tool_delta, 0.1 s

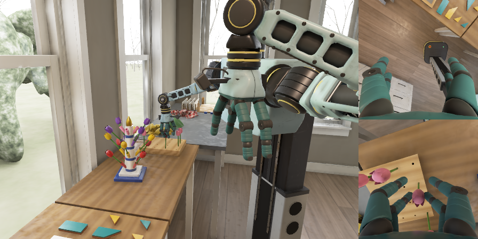R -59 475 1401, 11 99 -6, -47 0 -88, 40, tips 19 -28 131, 19 28 131, -19 19 132, -19 -18 132. L 115 157 444, 0 100 0, -30 0 96, 112, tips 19 66 131, 19 -66 131, -19 -66 131, -19 66 131. Base. Camera 604, 0 26 97, 100 -1 0

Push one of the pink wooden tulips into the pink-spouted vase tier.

R502500475500500500501t500500499i500500500m500485495r500515494 L500500500 B500500500
